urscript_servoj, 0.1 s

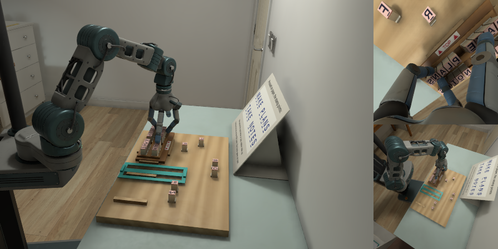R joints 48 -88 28 92 0 59 -126, 493 148 72, 0 0 -100, -97 24 0, 16, tips 0 -17 158, 118 0 143, 0 18 157, -118 0 143. Torso joints 543. Base. Camera 427 -978 635, 13 89 -43, 99 -12 3
servoj([0.8401, -1.5384, 0.4948, 1.6084, -0.0070, 1.0372, -2.1909])
rq_move(229)
set_thumb([0.000, -0.017, 0.158])
set_index([0.118, 0.000, 0.143])
set_middle([0.000, 0.018, 0.157])
set_ring([-0.118, 0.000, 0.143])
set_torso([0.543])
set_base([0.000, 0.000, 0.0000])

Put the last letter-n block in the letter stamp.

servoj([0.8403, -1.5387, 0.4947, 1.6086, -0.0061, 1.0368, -2.1913])
rq_move(235)
set_thumb([0.000, -0.016, 0.157])
set_middle([0.000, 0.015, 0.156])
set_base([0.000, 0.000, -0.0001])
